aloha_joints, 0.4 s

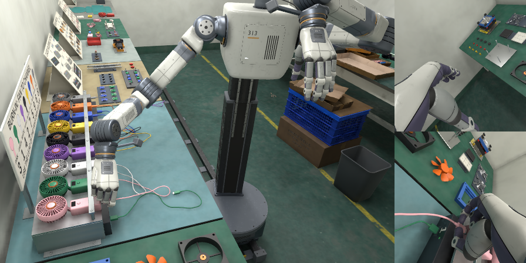R joints 25 42 -1 66 52 -56 -42, 617 -538 95, 12 -20 -97, 95 32 5, 1, tips 18 35 107, 20 58 108, 6 45 62, -10 43 56, -22 42 51. L joints 104 12 -74 81 66 -97 64, 607 -15 498, 0 0 -100, -100 0 0, 96, tips 15 12 123, 21 -106 124, 4 -106 125, -13 -107 122, -28 -104 102. Torso joints 792. Base. Camera 1285 -321 791, -84 6 -54, 4 100 5
[1.808, 0.215, -1.289, 1.417, 1.146, -1.684, 1.122, 1.00, 0.015, 0.012, 0.123, 0.021, -0.106, 0.124, 0.004, -0.106, 0.125, -0.013, -0.107, 0.122, -0.028, -0.104, 0.102, 0.429, 0.725, -0.015, 1.148, 0.907, -0.976, -0.726, 0.02, 0.018, 0.035, 0.107, 0.020, 0.058, 0.108, 0.006, 0.045, 0.062, -0.010, 0.043, 0.056, -0.022, 0.042, 0.051, 0.792, 0.000, 0.000, 0.000]

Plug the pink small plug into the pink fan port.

[1.808, 0.213, -1.289, 1.416, 1.146, -1.685, 1.122, 1.00, 0.015, 0.012, 0.123, 0.021, -0.106, 0.124, 0.004, -0.106, 0.125, -0.013, -0.107, 0.122, -0.028, -0.104, 0.102, 0.433, 0.726, -0.014, 1.138, 0.912, -0.973, -0.735, 0.00, 0.020, 0.047, 0.100, 0.021, 0.047, 0.101, 0.006, 0.045, 0.062, -0.010, 0.043, 0.056, -0.021, 0.041, 0.051, 0.792, 0.000, 0.000, 0.000]
